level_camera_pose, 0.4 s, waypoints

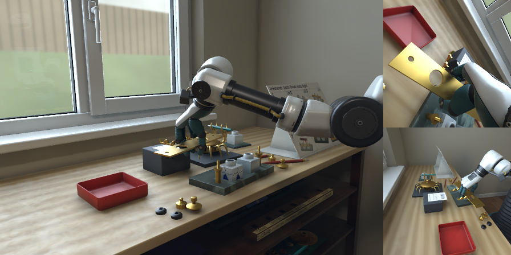R 5 207 797, 19 98 9, -76 9 64, 22, tips 16 28 123, 24 69 125, 6 61 122, -10 43 55, -22 42 50. Base. Camera 317, 0 18 98, 100 2 0
R501552449519598509424509564022t500500500i500500500m500500500r500500500l500500500 B500500500

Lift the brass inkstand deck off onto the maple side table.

R499566449520597510423509563007t502514496i498490498m500499500
